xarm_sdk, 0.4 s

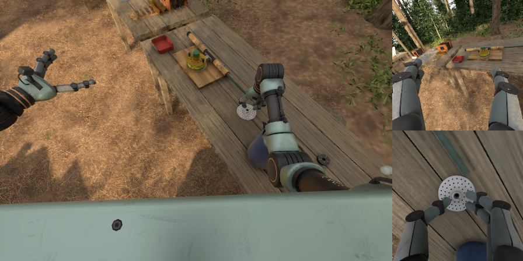R 586 -269 52, 16 -1 -99, -7 -100 0, 27, tips 0 -21 144, 12 23 145, -12 22 146. L 577 391 303, 86 -48 -18, -51 -79 -35, 126, tips 0 75 145, 12 -74 147, -12 -74 147. Base. Camera 117 -1 714, 47 -2 -88, -4 -100 0
right.set_servo_cartesian([586.0, -268.7, 52.5, 179.9, -9.0, -4.1])
right.set_gripper_position(179)
right.move_thumb(0.0, -21.5, 144.1)
right.move_index(11.5, 22.7, 145.3)
right.move_middle(-11.5, 21.8, 145.6)
left.set_servo_cartesian([577.5, 390.8, 302.6, -117.3, -67.0, -93.6])
left.set_gripper_position(850)
left.move_thumb(0.0, 75.1, 145.4)
left.move_index(11.5, -74.1, 146.5)
left.move_middle(-11.5, -74.1, 146.5)
base.move(0.0, 0.0, 0.0)

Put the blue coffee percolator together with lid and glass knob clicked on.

right.set_servo_cartesian([586.2, -266.5, 25.2, 179.9, -9.0, -4.1])
right.set_gripper_position(174)
right.move_thumb(0.0, -21.3, 145.4)
right.move_index(11.5, 21.3, 145.7)
right.move_middle(-11.5, 20.5, 146.0)
base.move(0.1, 0.0, 0.0)
